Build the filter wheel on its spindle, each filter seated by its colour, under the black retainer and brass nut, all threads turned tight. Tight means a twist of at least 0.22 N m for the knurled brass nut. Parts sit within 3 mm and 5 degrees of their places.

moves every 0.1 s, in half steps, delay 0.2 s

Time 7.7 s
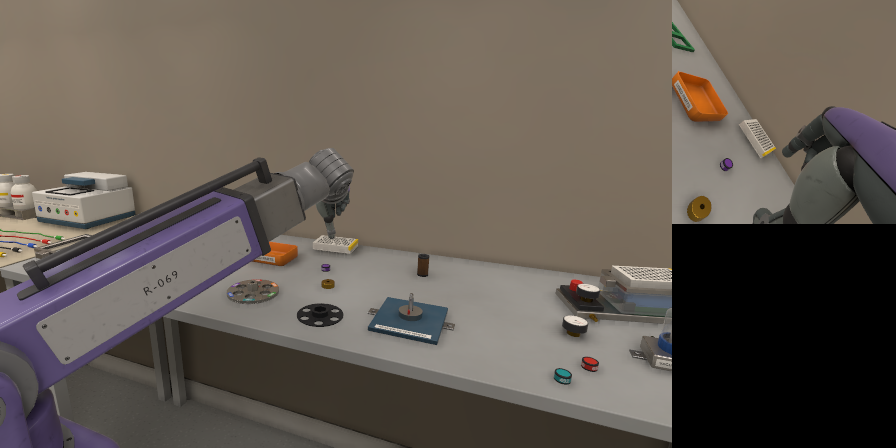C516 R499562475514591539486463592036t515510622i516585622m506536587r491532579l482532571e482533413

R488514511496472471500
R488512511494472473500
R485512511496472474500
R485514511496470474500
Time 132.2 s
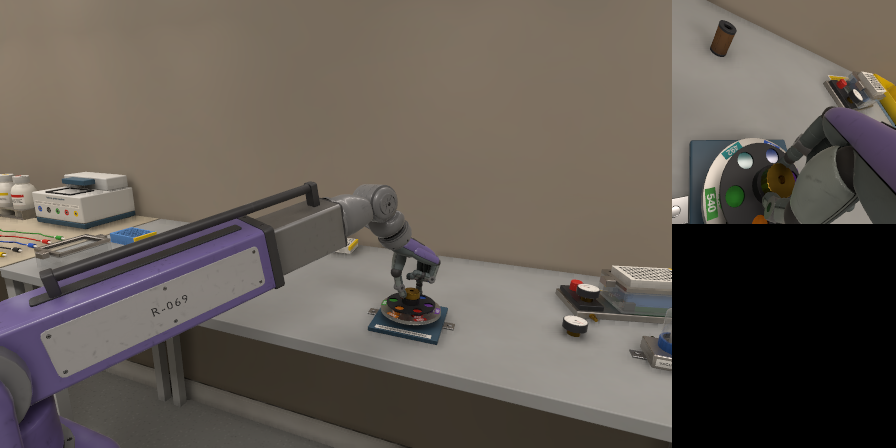C516 R542591446499600500594501535010t514526621i515567623m506533579r492529571l484530562e499544417

R497498500497608500500m501499496r500499496l500500498
R497498500499610501500
R497498500499610501500m500500497r500500497l500501499
R496498501499610501500
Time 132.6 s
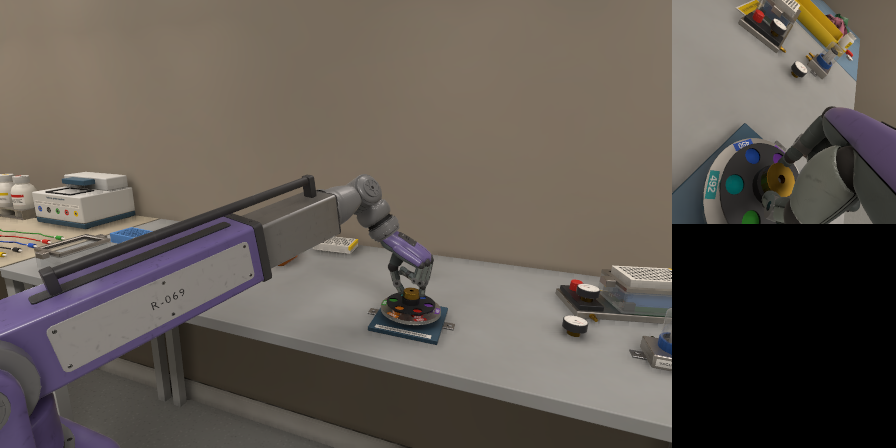C516 R542590446500600501592500462009t515526621i515567623m507532574r492528567l483530559e497544435

R496498501499600501500
R497498503497566503500m500500498r499501498l501500500
R497498503497528503500
R496498504500506503500
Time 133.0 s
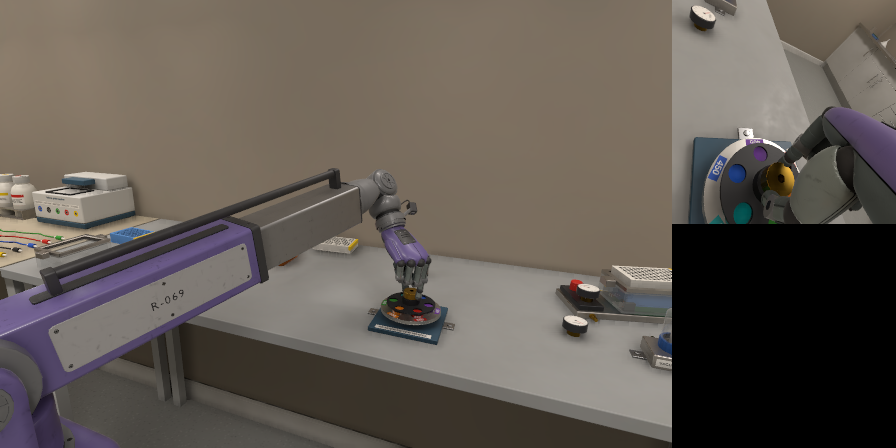C516 R542591445501600501541500409009t515526621i515568623m507532571r492528565l483531557e509544451

hold
hold
R496498504500498500500t501506498i502490498r500500499
R496498504500492500500t500499500i500499500r501500500l500500501
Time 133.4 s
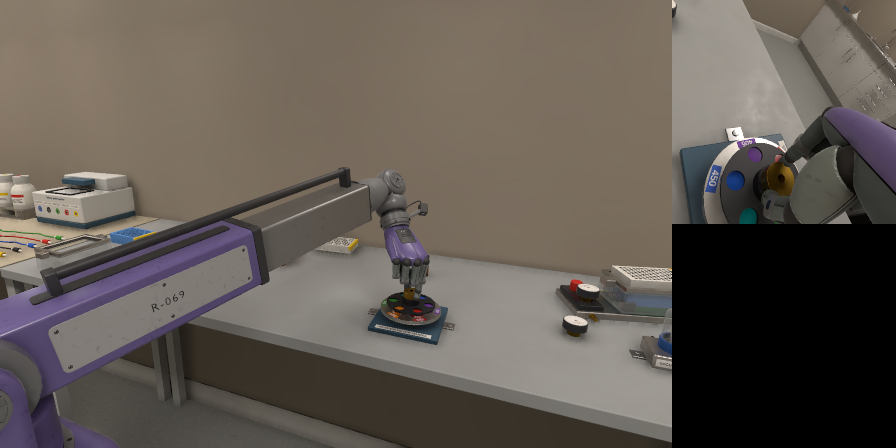C516 R542591445501600500530500405009t516527621i515568623m507532570r492529565l483531557e513544453

R494498503501474501500i499500500r499500500l500500501
R496498501501452501500i500499500r499500500l501500500
R496498501501424501500t499498500i500498500r499500500l500500499
R499498501500400500500t500498500i501499500
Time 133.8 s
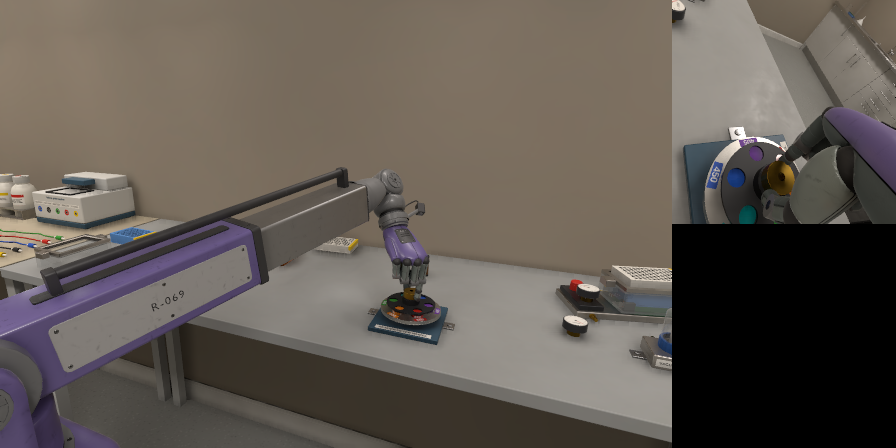C516 R542590446501600500537500407011t516526621i515571623m507532570r492529565l483531557e511544452

R499498501500388500500t500495500i501502500m500500501l500500501
R497500500500386500500t500494501i501505500m500500503r500500503l500501505
R497498500500386500500t500496500m499502510r500499506l500500505
R499498499501386499500i500502500m499501508r500502509l500501509
